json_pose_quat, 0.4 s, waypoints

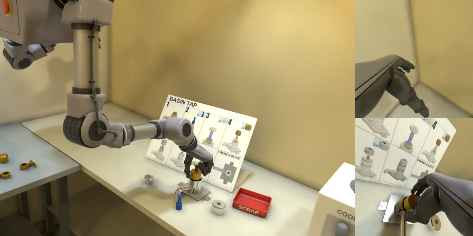R 391 -354 80, -1 1 -100, 94 -33 -1, 49, tips 15 15 124, 23 79 125, 5 79 125, -11 40 66, -27 38 59. L 536 447 427, 46 -18 -87, -52 -85 -10, 96, tips 15 12 123, 26 -105 124, 5 -106 125, -16 -106 122, -40 -102 103. Base. Camera -436 -921 671, 72 59 -36, 66 -75 8
{"right": {"position": [0.391, -0.354, 0.080], "rotation": [0.008, -0.817, -0.577, -0.001], "gripper": 0.049, "thumb": [0.015, 0.015, 0.124], "index": [0.023, 0.079, 0.125], "middle": [0.005, 0.079, 0.125], "ring": [-0.011, 0.040, 0.066], "little": [-0.027, 0.038, 0.059]}, "left": {"position": [0.536, 0.447, 0.427], "rotation": [0.021, 0.928, -0.273, 0.253], "gripper": 0.096, "thumb": [0.015, 0.012, 0.123], "index": [0.026, -0.105, 0.124], "middle": [0.005, -0.106, 0.125], "ring": [-0.016, -0.106, 0.122], "little": [-0.040, -0.102, 0.103]}, "base": [0.000, 0.000, 0.000]}

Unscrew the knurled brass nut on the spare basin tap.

{"right": {"position": [0.392, -0.354, 0.081], "rotation": [0.001, -0.987, -0.163, 0.002], "gripper": 0.050, "thumb": [0.015, 0.014, 0.124]}}
